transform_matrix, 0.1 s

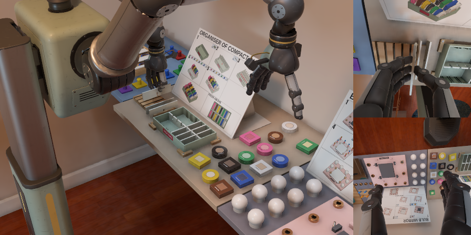R 389 -501 425, 0 0 -100, 0 100 0, 126, tips 0 -75 145, 23 74 147, 0 74 147, -23 74 147. L 464 229 97, -1 -3 -100, 1 -100 3, 0, tips 0 11 144, 23 -6 146, 0 -6 146, -23 -6 146. Base. Camera -322 -1212 1020, 43 72 -55, 85 -53 -3
right matrix: -1.000 0.001 -0.002 0.389 0.001 1.000 0.002 -0.501 0.002 0.002 -1.000 0.425; gripper: 0.126; thumb: 0.000 -0.075 0.145; index: 0.023 0.074 0.147; middle: 0.000 0.074 0.147; ring: -0.023 0.074 0.147
left matrix: 1.000 0.012 -0.009 0.464 0.012 -0.999 -0.034 0.229 -0.009 0.034 -0.999 0.097; gripper: 0.000; thumb: 0.000 0.011 0.144; index: 0.023 -0.006 0.146; middle: 0.000 -0.006 0.146; ring: -0.023 -0.006 0.146
base: 0.000 0.000 0.000

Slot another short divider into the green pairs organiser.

right matrix: -1.000 0.001 -0.002 0.390 0.001 1.000 0.003 -0.501 0.002 0.003 -1.000 0.425
left matrix: 1.000 0.013 -0.027 0.464 0.012 -1.000 -0.017 0.199 -0.027 0.016 -0.999 0.099; thumb: 0.000 -0.012 0.131; index: 0.023 0.005 0.140; middle: 0.000 0.006 0.139; ring: -0.023 0.008 0.140
